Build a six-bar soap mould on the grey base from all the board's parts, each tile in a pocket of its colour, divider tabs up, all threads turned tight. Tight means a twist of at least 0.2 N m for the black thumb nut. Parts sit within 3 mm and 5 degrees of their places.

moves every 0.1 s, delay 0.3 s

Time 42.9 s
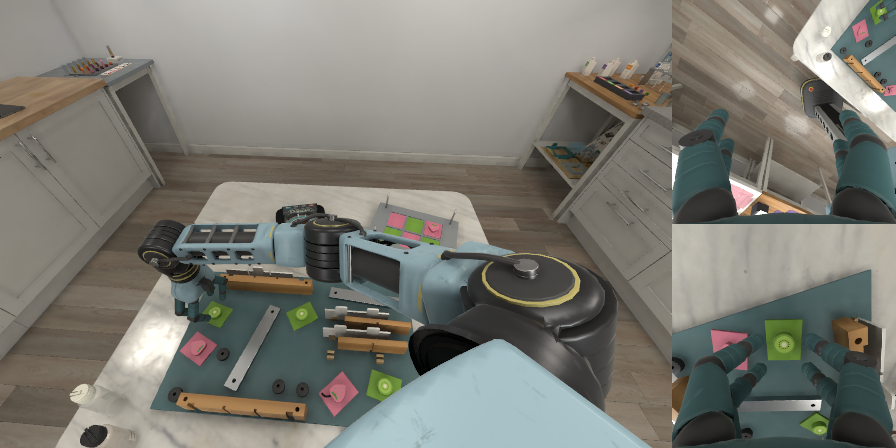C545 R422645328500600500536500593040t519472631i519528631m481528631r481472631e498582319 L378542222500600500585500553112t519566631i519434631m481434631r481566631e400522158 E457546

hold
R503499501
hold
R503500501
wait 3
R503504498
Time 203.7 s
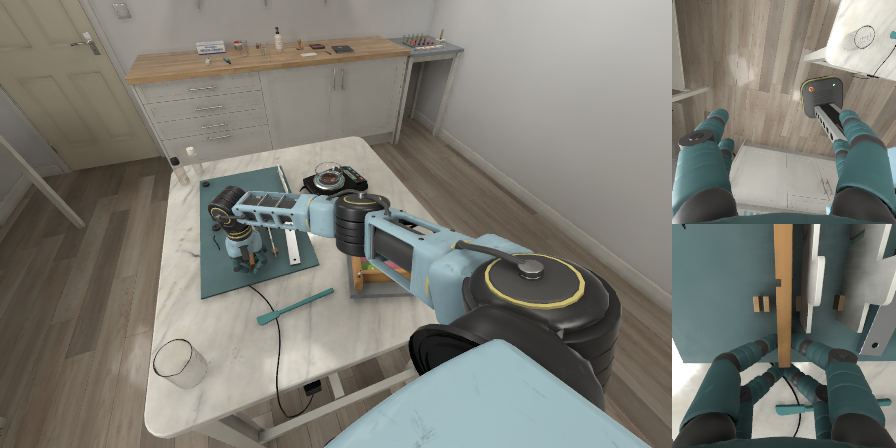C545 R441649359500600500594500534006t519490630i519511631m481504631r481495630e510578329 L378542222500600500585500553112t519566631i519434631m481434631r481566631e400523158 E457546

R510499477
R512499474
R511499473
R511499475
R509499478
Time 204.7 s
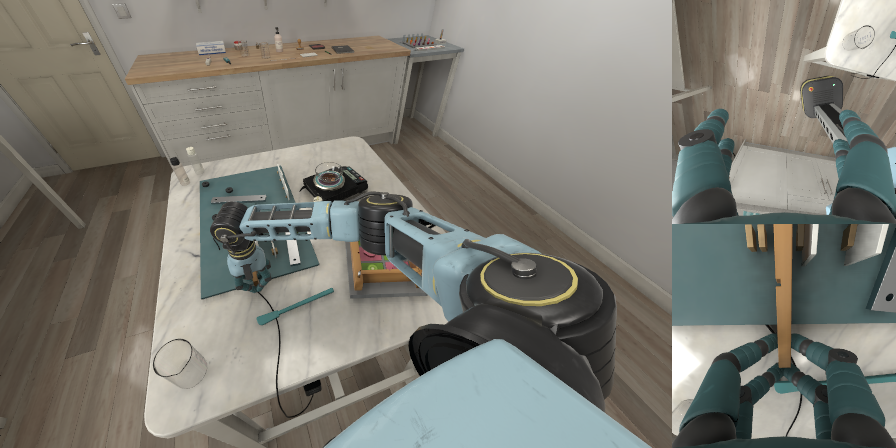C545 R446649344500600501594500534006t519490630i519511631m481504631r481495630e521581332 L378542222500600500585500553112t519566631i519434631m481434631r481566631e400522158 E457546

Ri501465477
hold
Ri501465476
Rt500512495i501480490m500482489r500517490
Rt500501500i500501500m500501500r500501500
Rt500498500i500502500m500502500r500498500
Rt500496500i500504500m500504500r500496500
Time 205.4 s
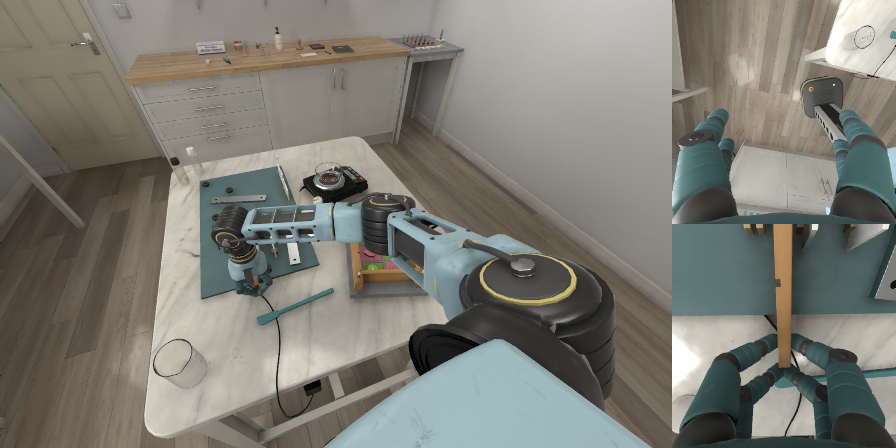C545 R447649342500600500594500534006t519490630i519511631m481504631r481495630e522581332 L378542222500600500585500553112t519566631i519434631m481434631r481566631e400522158 E457546

Rt500489500i500509500m500514500r500487500
Rt500488500i500510500m500514500r500487500
Rt500494500i500506500
Ri500502500
hold
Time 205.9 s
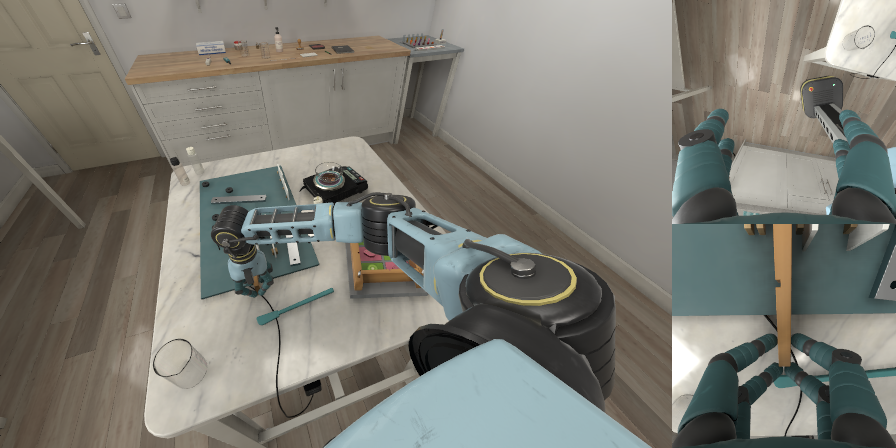C545 R447649342500600500594500534016t519484631i519516631m481510631r481489631e522581332 L378542222500600500585500553112t519566631i519434631m481434631r481566631e400522158 E457546

hold
R501489500
R500477501
R497464510
R494459521
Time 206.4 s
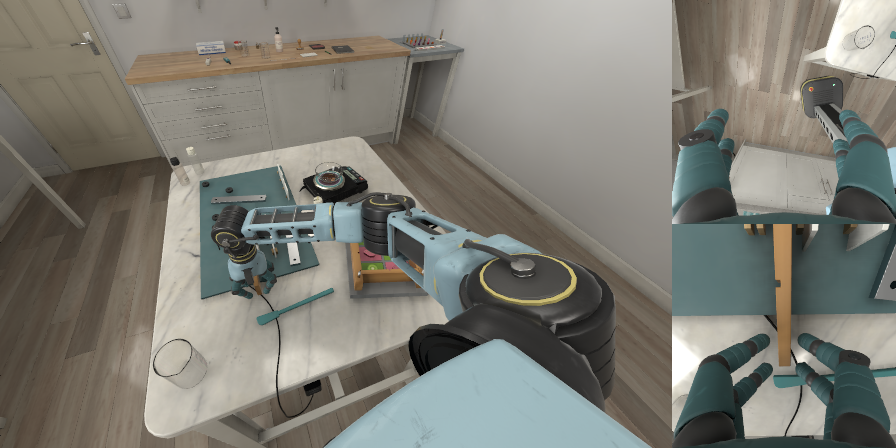C545 R447649342500600500594500534028t519478631i519522631m481521631r481479631e522581332 L378542222500600500585500553112t519566631i519434631m481434631r481566631e400522158 E457546

R490471535
R487489541
R490506533
R494514520
R499512508
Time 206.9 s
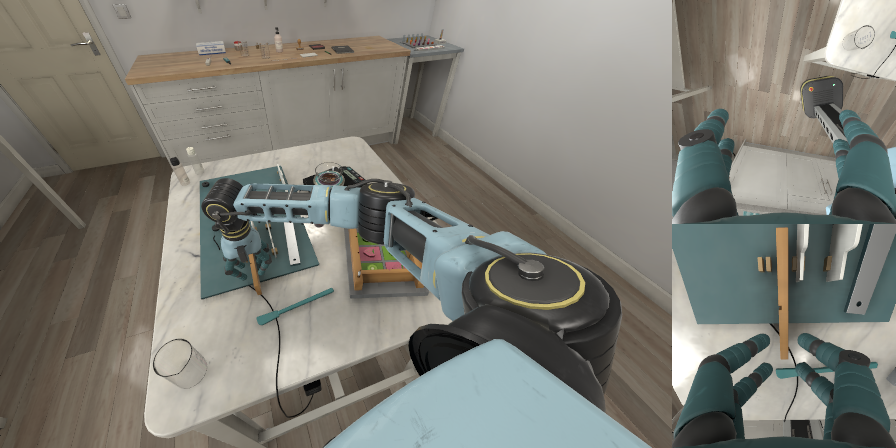C545 R444637350500600500594500534028t519478631i519522631m481521631r481479631e520576334 L378542222500600500585500553112t519566631i519434631m481434631r481566631e399522158 E457546

hold
hold
hold
hold
R499504504
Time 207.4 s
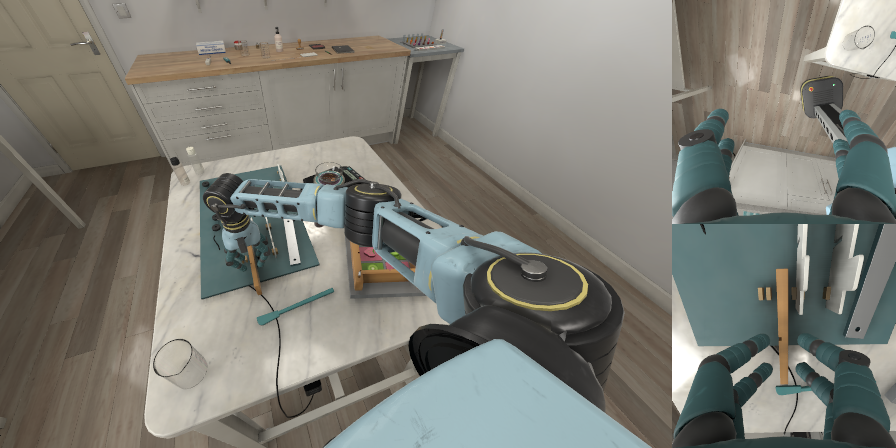C545 R442640357500600500594500534028t519478631i519522631m481521631r481479631e514575332 L378542222500600500585500553112t519566631i519434631m481434631r481566631e400523158 E457546

R498509507500499501500
R498516507
R500521504
R501520502
R501517500
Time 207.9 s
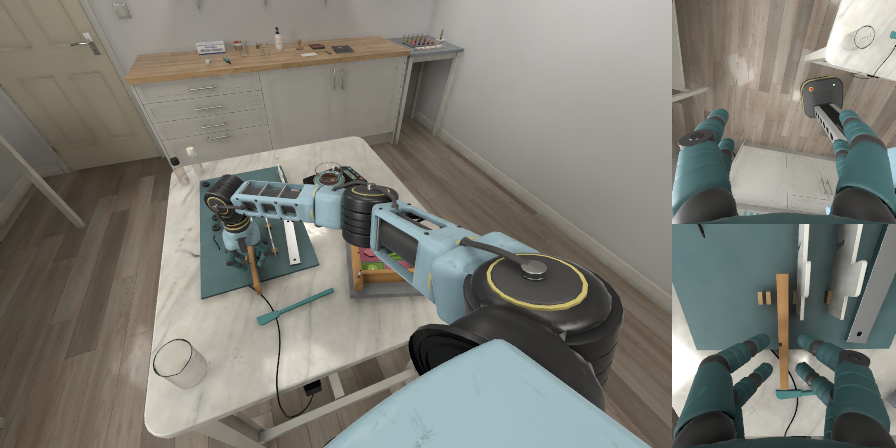C545 R441642358500600500594500534028t519478631i519522631m481521631r481479631e513576332 L378542222500600500585500553112t519566631i519434631m481434631r481566631e400522158 E457546

R501510500
hold
hold
hold
hold
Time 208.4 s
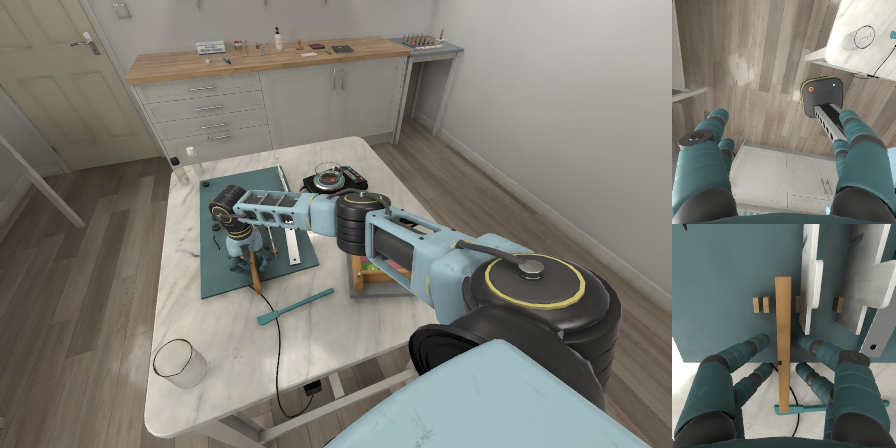C545 R441649359500600500594500535028t519478631i519522631m481521631r481479631e510578329 L378542222500600500585500553112t519566631i519434631m481434631r481566631e400523158 E457546

Rt500504501i500495500m500495500r500504501
hold
Rt500504500i500495500m500495500r500505500
Rt500506500i500495500m500495500r500506500
Rt500506500i500495500m500495500r500506500
Rt500505500i500495500m500495500r500506500
Rt500506500i500495500m500495500r500506500
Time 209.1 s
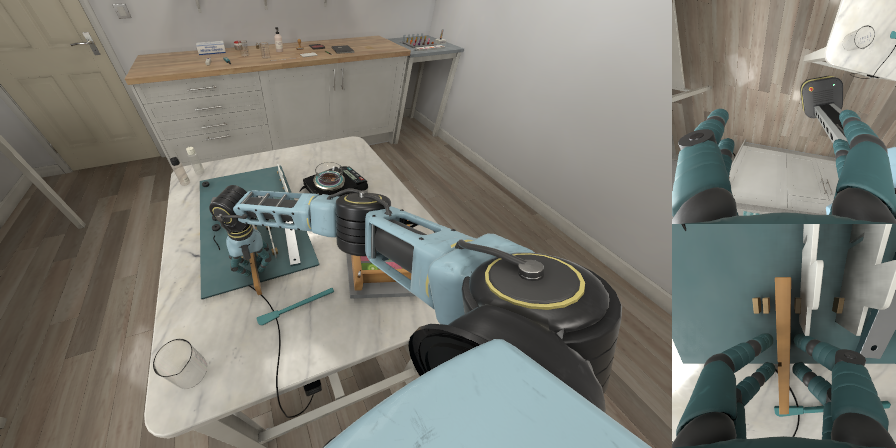C545 R441649359500600500594500535020t519482631i519518631m481517631r481482631e510578329 L378542222500600500585500553112t519566631i519434631m481434631r481566631e400523158 E457546

Rt500501500i500495500m500499500r500501500
Rt500509496i500487494m500486494r500514493
Rt500517490i500474485m500473484r500528484
Rt500524485i500465476m500464475r500536475
Rt500523487r500535476
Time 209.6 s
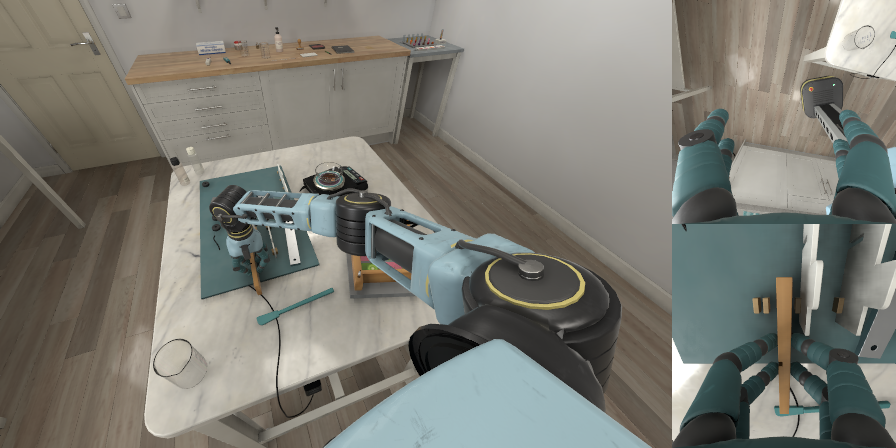C545 R441649359500600500594500535009t519488632i519513632m481513632r481488632e510578329 L378542222500600500585500553112t519566631i519434631m481434631r481566631e400522158 E457546

hold
Rt500522488
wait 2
R502488499
R502474499
R503453500
